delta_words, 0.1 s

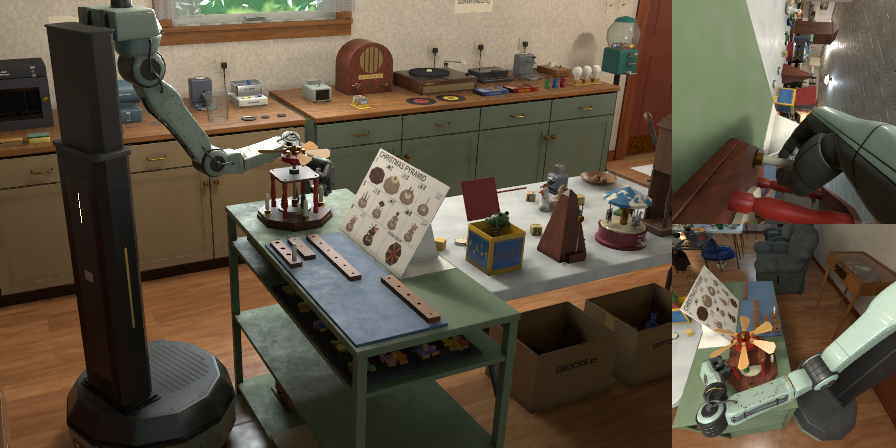R -45 894 2466, -4 52 -85, 98 -13 -12, 3, tips 14 42 147, 21 75 150, 9 54 76, -14 52 68. Base. Camera 1772, 0 38 92, 100 -1 0

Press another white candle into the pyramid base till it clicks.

R right 0 open 11t506491502i500503500m500499507r500499506 B500500500
